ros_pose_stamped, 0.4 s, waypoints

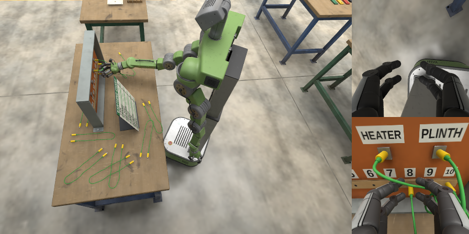R 803 55 944, 82 48 -30, 51 -86 0, 22, tips 18 -19 146, 18 19 147, -18 19 147, -18 -19 147. L -147 275 491, -27 11 -96, 96 1 -27, 40, tips 18 28 147, 18 -28 147, -18 -28 147, -18 28 147. Base. Camera -42 848 2112, 12 -48 -87, -93 -37 8
right_pose: {position: {x: 0.8034, y: 0.0551, z: 0.9439}, orientation: {x: -0.779, y: -0.212, z: -0.569, w: 0.154}}
right_gripper: {position: 0.0223}
right_thumb: {thumb_x: 0.0184, thumb_y: -0.0192, thumb_z: 0.1462}
right_index: {index_x: 0.0184, index_y: 0.0191, index_z: 0.1466}
right_middle: {middle_x: -0.0184, middle_y: 0.0187, middle_z: 0.1466}
right_ring: {ring_x: -0.0184, ring_y: -0.0190, ring_z: 0.1466}
left_pose: {position: {x: -0.1471, y: 0.2752, z: 0.4908}, orientation: {x: -0.703, y: -0.696, z: 0.058, w: 0.138}}
left_gripper: {position: 0.0399}
left_thumb: {thumb_x: 0.0184, thumb_y: 0.0278, thumb_z: 0.1466}
left_index: {index_x: 0.0184, index_y: -0.0280, index_z: 0.1466}
left_middle: {middle_x: -0.0184, middle_y: -0.0280, middle_z: 0.1466}
left_ring: {ring_x: -0.0184, ring_y: 0.0279, ring_z: 0.1466}
base: {forward: 0.0000, left: 0.0000, turn_left: 0.000}

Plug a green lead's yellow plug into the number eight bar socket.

right_pose: {position: {x: 0.8024, y: 0.0519, z: 0.9434}, orientation: {x: -0.783, y: -0.214, z: -0.564, w: 0.152}}
right_gripper: {position: 0.0215}
right_thumb: {thumb_x: 0.0184, thumb_y: -0.0193, thumb_z: 0.1472}
right_index: {index_x: 0.0184, index_y: 0.0188, index_z: 0.1472}
right_middle: {middle_x: -0.0184, middle_y: 0.0191, middle_z: 0.1464}
right_ring: {ring_x: -0.0184, ring_y: -0.0198, ring_z: 0.1467}
left_pose: {position: {x: -0.1475, y: 0.2748, z: 0.4909}, orientation: {x: -0.702, y: -0.697, z: 0.056, w: 0.136}}
left_gripper: {position: 0.0403}
left_thumb: {thumb_x: 0.0184, thumb_y: 0.0280, thumb_z: 0.1466}
left_index: {index_x: 0.0184, index_y: -0.0284, index_z: 0.1462}
left_middle: {middle_x: -0.0184, middle_y: -0.0284, middle_z: 0.1462}
left_ring: {ring_x: -0.0184, ring_y: 0.0283, ring_z: 0.1462}
base: {forward: 0.0002, left: 0.0001, turn_left: 0.001}
